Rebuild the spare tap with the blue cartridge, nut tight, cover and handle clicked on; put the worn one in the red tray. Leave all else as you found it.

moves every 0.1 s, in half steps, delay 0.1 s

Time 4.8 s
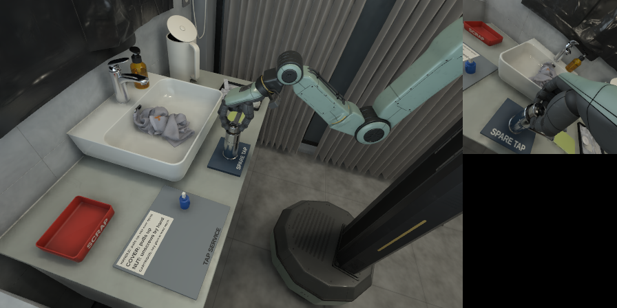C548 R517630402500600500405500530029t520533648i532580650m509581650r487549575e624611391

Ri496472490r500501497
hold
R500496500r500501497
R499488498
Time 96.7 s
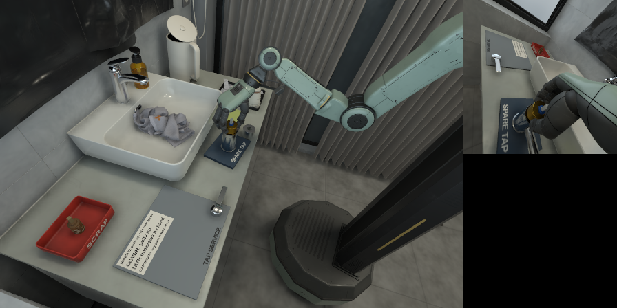C548 R515639412500600500411500454037t519527648i531583650m508584650r486552568e617608402

R502490489500494500500t504537488i497481495m500480493
R506490481500490500500t505542485i497479494m500478492
R506490472500486500500t507547481i497477492m500476490
R508490465500486500500t510549479i497477492m499474489
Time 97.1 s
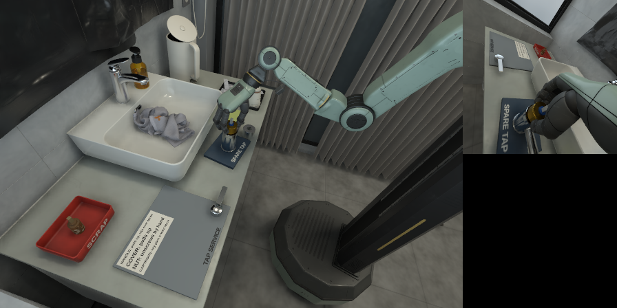C548 R516639410500600500414500448037t516527648i531582650m508584650r486552568e616608402

R507492463500486500500
R506496470498488501500
R505500479498490501500
hold
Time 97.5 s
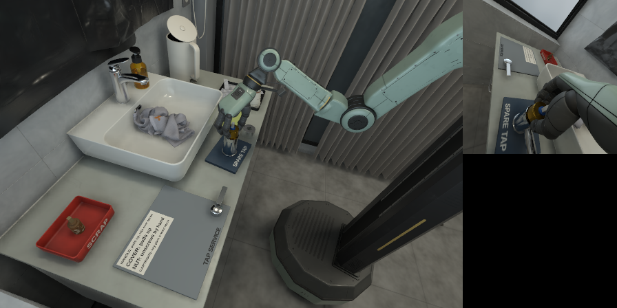C548 R516639405499600500419499441037t516527648i531582650m507584650r486552568e616608401

R503500490499498498500
hold
Rt511550479
Rt511548481i497478493m500476490
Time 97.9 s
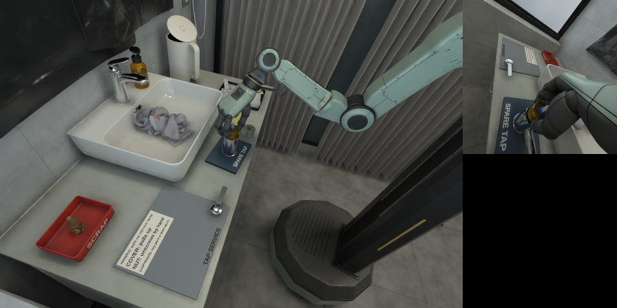C548 R516639405500600500419500441037t516527648i531581649m507584650r486552568e616608401

R501500497t511545483i497480494m500477491
R500500504500504500500t510543484i498481494m500479492
R500500504500528500500t509542485i498481494
R501500502500554500500t507541486m500480493
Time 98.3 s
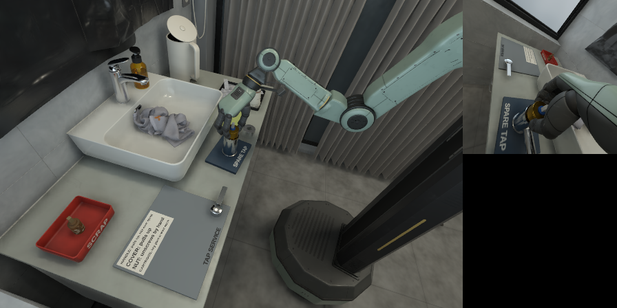C548 R516639405500600500414500449037t521527648i531583650m507583650r486552568e617609401

R503500501500566500500t505536489i497483495m500483494
R503500501500564500500t505539487i497481494m500481493
R502500499500540500500t504538487
hold
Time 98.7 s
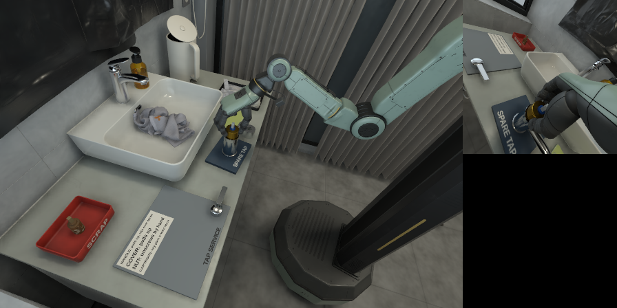C548 R516639406500600500401500488037t522527648i530584650m507583650r486552568e624611396

Rt503537487m500481493
hold
R503500501500502500500
R503500501500516500500
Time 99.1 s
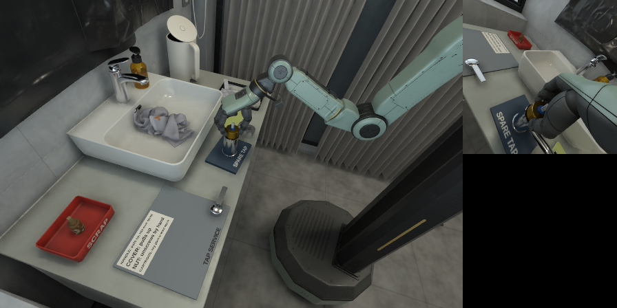C548 R516639406500600500401500489037t522527648i530584650m507584650r486552568e625611396

R503500501500528500500t502537488
R503500501500520500500
hold
hold
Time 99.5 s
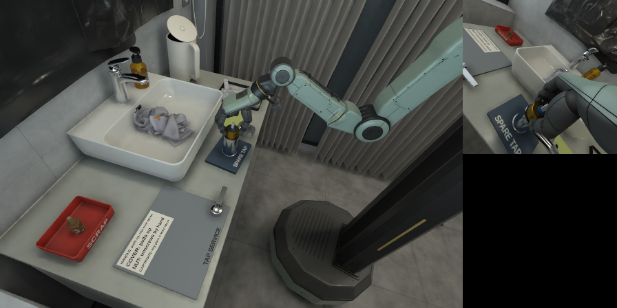C548 R516639405499600500400499503037t521527648i530584650m507584650r486552568e626612394

R503500501502528499500
R503500501502550499500
R503500501500536500500
Rt501537488
